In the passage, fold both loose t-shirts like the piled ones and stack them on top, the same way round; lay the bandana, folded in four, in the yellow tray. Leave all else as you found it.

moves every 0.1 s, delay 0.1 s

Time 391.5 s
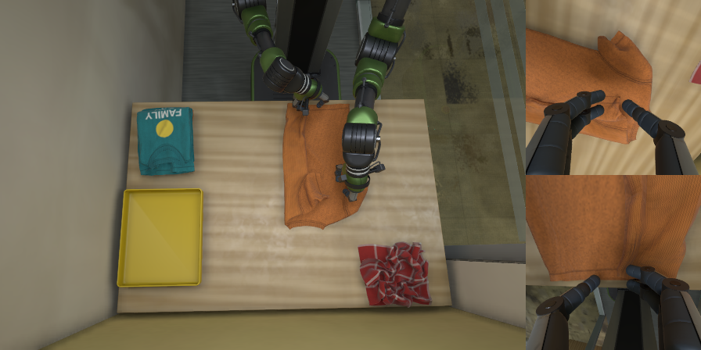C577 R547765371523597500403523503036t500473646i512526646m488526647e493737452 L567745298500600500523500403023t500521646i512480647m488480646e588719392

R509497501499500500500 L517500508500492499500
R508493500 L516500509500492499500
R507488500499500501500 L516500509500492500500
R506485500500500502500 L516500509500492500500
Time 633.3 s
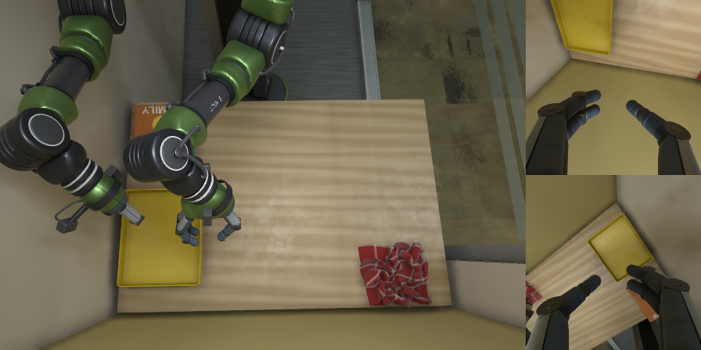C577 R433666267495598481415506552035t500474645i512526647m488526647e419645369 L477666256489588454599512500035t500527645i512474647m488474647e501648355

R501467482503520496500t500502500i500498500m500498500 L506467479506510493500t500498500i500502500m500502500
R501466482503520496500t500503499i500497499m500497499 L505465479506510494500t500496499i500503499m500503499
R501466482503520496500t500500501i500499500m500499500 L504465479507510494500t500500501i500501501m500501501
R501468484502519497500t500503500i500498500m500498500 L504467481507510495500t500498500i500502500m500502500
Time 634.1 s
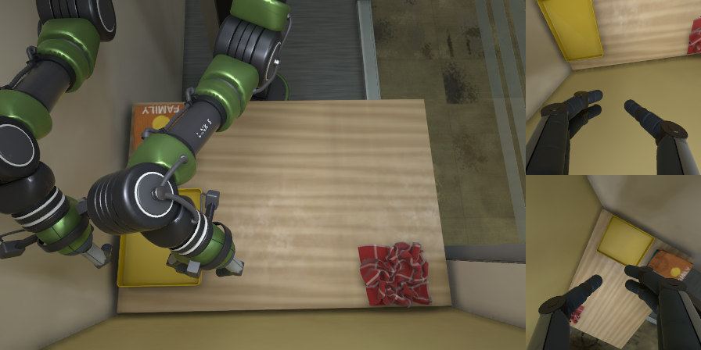C577 R433644255497599490446507584031t500476645i512524647m488524647e422629354 L480644242492595471597501477030t500524646i512477647m488476647e497630335

R500496500500502500500 L501496499500501499500
hold
hold
hold
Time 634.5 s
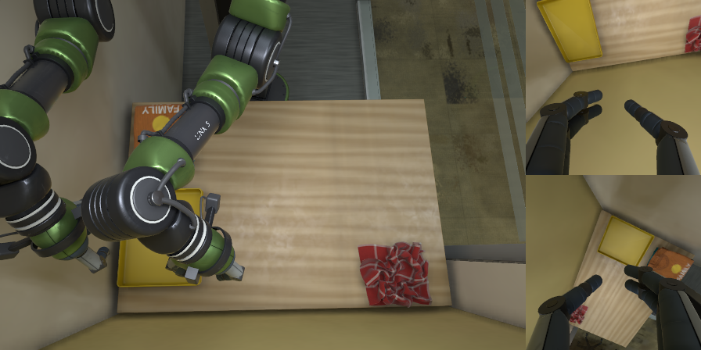C577 R433642254497599490449507586030t500476645i512523647m488523647e422627352 L481643241493596472597500476030t500524646i512477647m488477647e497628333

hold
hold
hold
R500501502
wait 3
B499501501
B494506511
R501500502 B483516528
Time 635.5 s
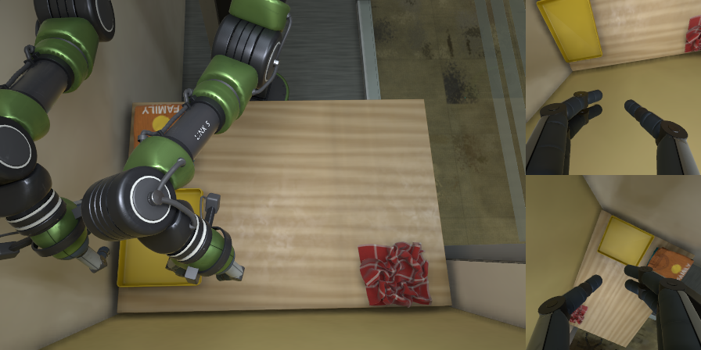C577 R434643254497599490448507585030t500476645i512523647m488523647e424627352 L481643241493596472597500476030t500524646i512477647m488477647e499628334

L504499503500500501500 B472525545
B465531555
B463533558
B466530553
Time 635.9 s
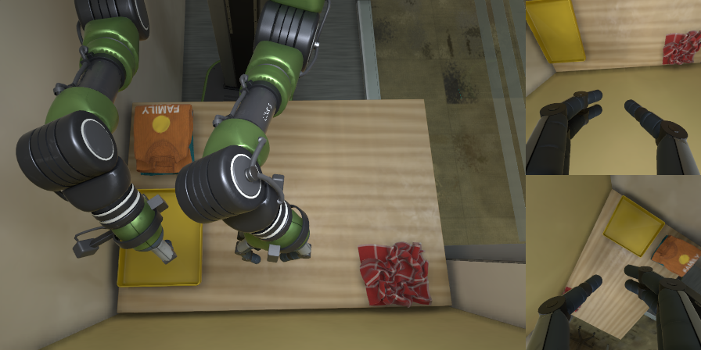C577 R466643258499600490439507579030t500476645i512523647m488523647e444628355 L514643251497596471599500488030t500524646i512477647m488477647e521628345

B475522540
B488511521
B498505506
B502508500
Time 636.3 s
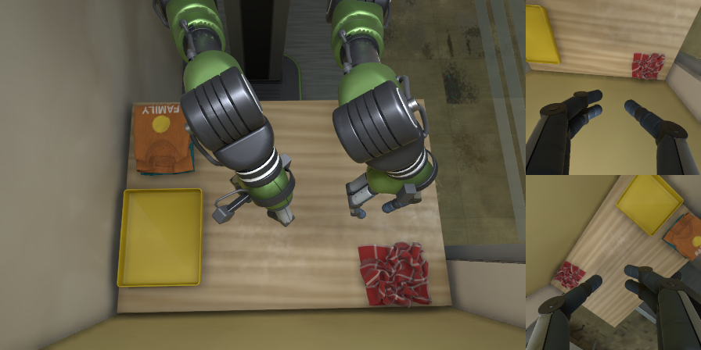C577 R503642270498599489429506571030t500476645i512523647m488523647e466627360 L552642268499595470600501500030t500524646i512477647m488477647e543627360

B502519500
B501530501
L514499507 B500540501
B500548502
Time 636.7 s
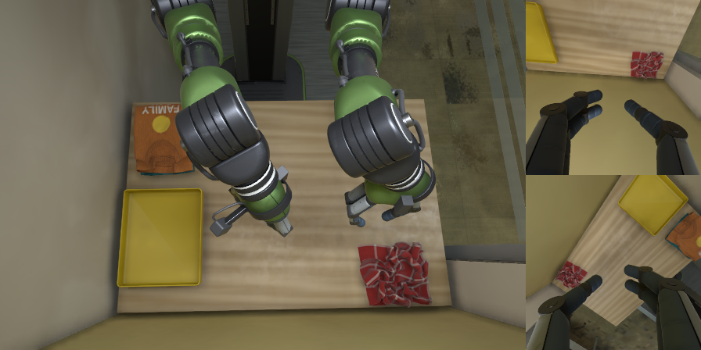C577 R505643266500600490430507571030t500476645i512523647m488523647e474627360 L554643265501596471600499500030t500524646i512477647m488477647e550628359

B501553502
B502556501
B502557501
B502558501
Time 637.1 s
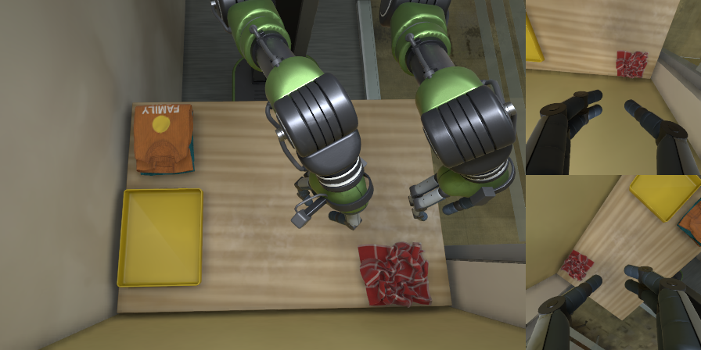C577 R535642267499599490429507570030t500476645i512523647m488523647e503627359 L584642266500596471600500501030t500524646i512477647m488477647e580627359

B502557502
B501555502
B501550502
B501544502
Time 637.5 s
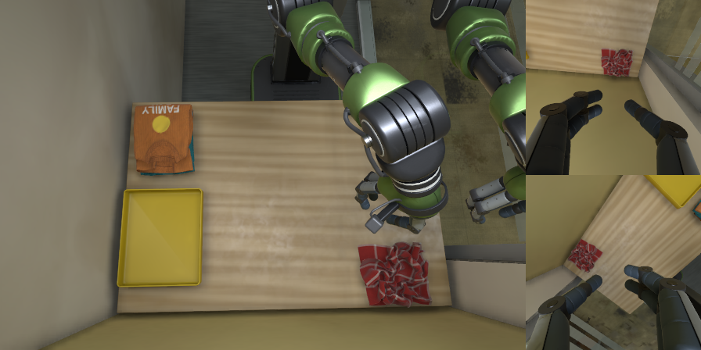C577 R558643267499599490429507570030t500476645i512523647m488523647e522627359 L607643266500596471600500501030t500524646i512477647m488477647e599628359

B501536501
B501528501
B501518500
B500508500
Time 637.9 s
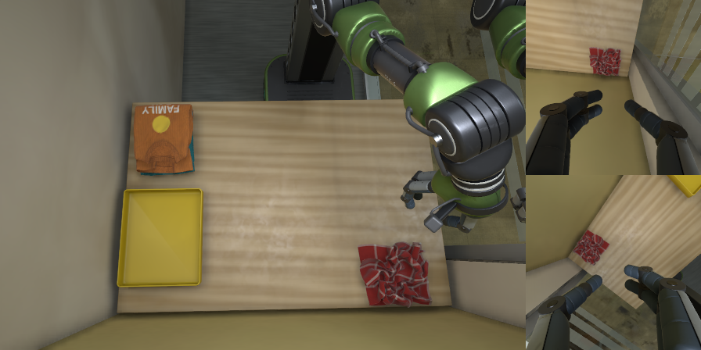C577 R576643267499599490428506570030t500476645i512523647m488523647e539627359 L625643266500596471600501501030t500524646i512477647m488477647e616628360

hold
hold
hold
hold
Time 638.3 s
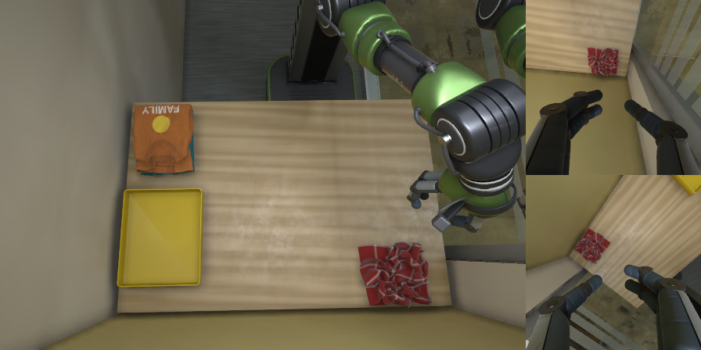C577 R577642267499599490428507570030t500476645i512523647m488523647e541627359 L626642267500596471600500501030t500524646i512477647m488477647e618628360

hold
R502500501
hold
hold
